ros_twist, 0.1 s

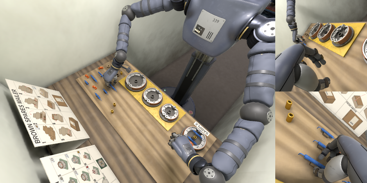R 559 -275 41, 0 0 -100, 100 0 0, 10, tips 15 29 124, 15 64 125, 6 44 74, -10 40 66, -21 39 59. L 565 272 144, 1 -24 -97, 44 87 -21, 31, tips 15 -24 124, 24 -70 125, 7 -70 126, -10 -40 66, -22 -39 60. Base. Camera 806 239 800, -39 -40 -83, -75 66 3

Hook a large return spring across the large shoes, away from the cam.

right_twist: {linear: {x: 0.000, y: 0.005, z: -0.023}, angular: {x: 0.00, y: 0.00, z: 0.00}}
right_gripper: {position: 0.010}
right_thumb: {thumb_x: 0.000, thumb_y: 0.000, thumb_z: 0.000}
right_index: {index_x: 0.000, index_y: 0.000, index_z: 0.000}
right_middle: {middle_x: 0.000, middle_y: 0.000, middle_z: 0.000}
right_ring: {ring_x: 0.000, ring_y: 0.000, ring_z: 0.000}
right_little: {little_x: 0.000, little_y: 0.000, little_z: 0.000}
left_twist: {linear: {x: 0.000, y: 0.000, z: 0.000}, angular: {x: 0.00, y: 0.00, z: 0.00}}
left_gripper: {position: 0.031}
left_thumb: {thumb_x: 0.000, thumb_y: 0.000, thumb_z: 0.000}
left_index: {index_x: 0.000, index_y: 0.000, index_z: 0.000}
left_middle: {middle_x: 0.000, middle_y: 0.000, middle_z: 0.000}
left_ring: {ring_x: 0.000, ring_y: 0.000, ring_z: 0.000}
left_little: {little_x: 0.000, little_y: 0.000, little_z: 0.000}
cmd_vel: {linear: {x: 0.000, y: 0.000}, angular: {z: 0.00}}
